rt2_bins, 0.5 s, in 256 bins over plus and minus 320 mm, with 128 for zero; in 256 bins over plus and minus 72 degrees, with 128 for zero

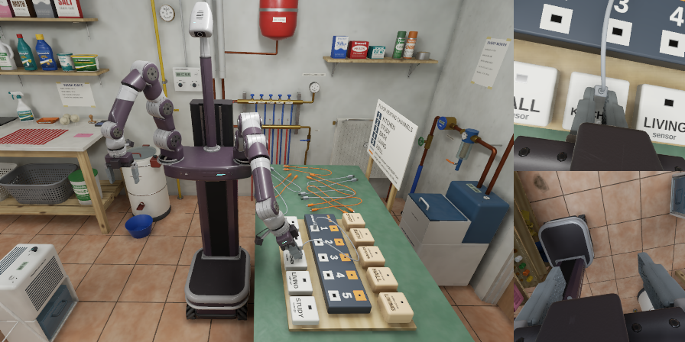R 284 -326 195, 0 0 -100, 0 -100 0, 94. L 564 389 64, 0 50 -87, 100 2 1, 15. Base. Camera 1330 242 823, -88 0 -48, -1 100 1

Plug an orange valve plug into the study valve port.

0 128 128 128 128 128 128 0 128 129 131 128 128 128 182 128 128 128
